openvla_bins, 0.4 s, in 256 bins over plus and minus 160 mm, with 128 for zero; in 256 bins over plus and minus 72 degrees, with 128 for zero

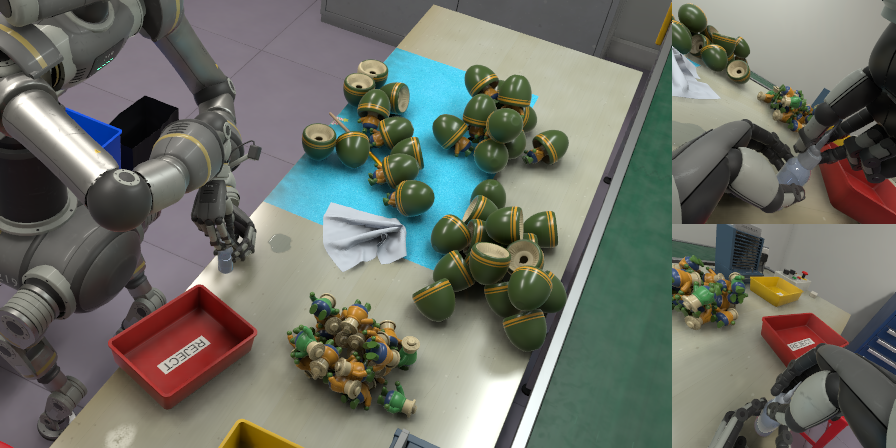R -200 29 1616, 21 77 61, -20 64 -74, 9, tips 13 28 104, 19 46 104, 4 53 107, -8 36 47, -18 35 43. L -205 54 1647, -28 80 -54, -96 -25 13, 22, tips 13 -21 105, 21 -55 105, 6 -55 106, -9 -36 47, -18 -35 43. Camera 1959, 11 -73 -67

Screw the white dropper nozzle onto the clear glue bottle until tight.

127 128 129 128 126 127 36 128 114 133 129 132 129 129 141 134 128 128 129 128 128 128 128 128 128 128 128 128 22 128 129 129 128 128 128 128 128 128 128 128 128 128 128 128
